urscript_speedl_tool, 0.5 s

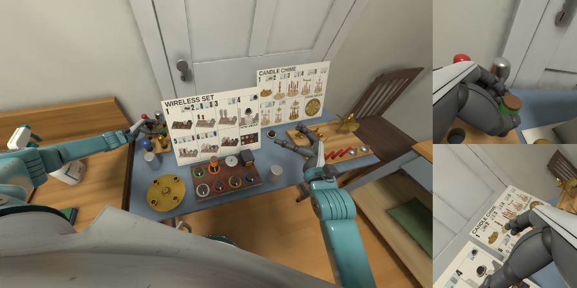R 239 365 315, -59 6 81, 81 6 59, 96, tips 15 -12 123, 21 106 124, 4 106 125. L -283 550 509, 84 49 22, 23 3 -97, 24, tips 16 -28 124, 22 -66 125, 4 -67 125. Base. Camera 626, 0 80 60, 100 0 0

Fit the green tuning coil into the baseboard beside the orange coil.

speedl(in_tool([0.000, 0.000, 0.000, 0.00, 0.00, 0.00]), a=5) # right
rq_move(0) # right
set_thumb([0.000, 0.000, 0.000]) # right
set_index([0.000, 0.000, 0.000]) # right
set_middle([0.000, 0.000, 0.000]) # right
speedl(in_tool([0.014, -0.001, -0.011, 0.00, 0.00, 0.00]), a=5) # left
rq_move(232) # left
set_thumb([0.000, 0.000, 0.000]) # left
set_index([0.000, 0.000, 0.000]) # left
set_middle([0.000, 0.000, 0.000]) # left
set_base([0.000, 0.000, 0.000])
